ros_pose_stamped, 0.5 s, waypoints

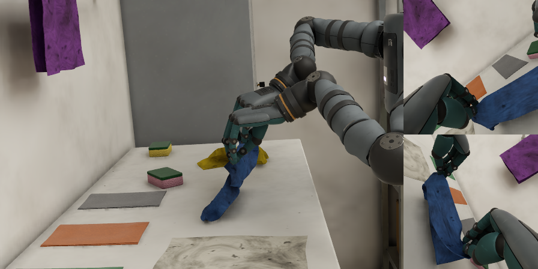R 440 -63 136, 41 -3 -91, 74 59 31, 0, tips 15 37 124, 21 51 126, 1 51 125, -12 47 122, -28 49 109. L 454 126 138, 41 -3 -91, -91 5 -41, 0, tips 16 -44 122, 23 -53 126, 5 -43 122, -12 -47 122, -28 -49 109. Camera 380 1201 401, 13 -97 -19, -99 -11 -8
right_pose: {position: {x: 0.4404, y: -0.0627, z: 0.1364}, orientation: {x: 0.443, y: 0.871, z: 0.082, w: 0.193}}
right_gripper: {position: 0.0000}
right_thumb: {thumb_x: 0.0149, thumb_y: 0.0372, thumb_z: 0.1241}
right_index: {index_x: 0.0211, index_y: 0.0515, index_z: 0.1260}
right_middle: {middle_x: 0.0015, middle_y: 0.0507, middle_z: 0.1254}
right_ring: {ring_x: -0.0122, ring_y: 0.0465, ring_z: 0.1220}
right_little: {little_x: -0.0280, little_y: 0.0494, little_z: 0.1093}
left_pose: {position: {x: 0.4535, y: 0.1259, z: 0.1382}, orientation: {x: -0.670, y: 0.712, z: -0.155, w: 0.142}}
left_gripper: {position: 0.0000}
left_thumb: {thumb_x: 0.0156, thumb_y: -0.0444, thumb_z: 0.1221}
left_index: {index_x: 0.0226, index_y: -0.0533, index_z: 0.1265}
left_middle: {middle_x: 0.0052, middle_y: -0.0430, middle_z: 0.1216}
left_ring: {ring_x: -0.0122, ring_y: -0.0465, ring_z: 0.1216}
left_little: {little_x: -0.0275, little_y: -0.0488, little_z: 0.1094}

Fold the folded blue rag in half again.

right_pose: {position: {x: 0.3850, y: -0.0686, z: 0.0943}, orientation: {x: 0.452, y: 0.891, z: 0.013, w: 0.039}}
right_thumb: {thumb_x: 0.0213, thumb_y: 0.0800, thumb_z: 0.0990}
right_index: {index_x: 0.0181, index_y: 0.0241, index_z: 0.1109}
right_middle: {middle_x: 0.0054, middle_y: 0.0385, middle_z: 0.1188}
left_pose: {position: {x: 0.3975, y: 0.1205, z: 0.0963}, orientation: {x: -0.685, y: 0.727, z: -0.028, w: 0.030}}
left_thumb: {thumb_x: 0.0214, thumb_y: -0.0787, thumb_z: 0.0996}
left_index: {index_x: 0.0179, index_y: -0.0259, index_z: 0.1123}
left_middle: {middle_x: 0.0051, middle_y: -0.0374, middle_z: 0.1186}
left_little: {little_x: -0.0276, little_y: -0.0487, little_z: 0.1094}
